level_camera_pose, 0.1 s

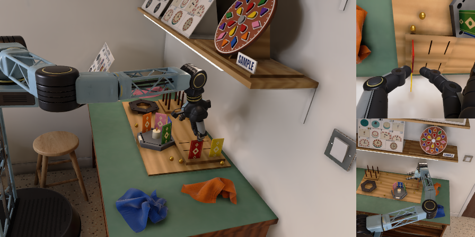R 153 598 1070, 23 96 18, -34 -10 94, 17, tips 0 -21 176, 30 122 159, 0 19 178, -30 122 160. Base. Camera 748, 5 45 89, 99 -12 0
R538650518523596518466490594017t500500500i500500500m500500500r500500500 B500500500

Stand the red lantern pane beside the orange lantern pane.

R538652517523596518466490594017i500503497r500504496
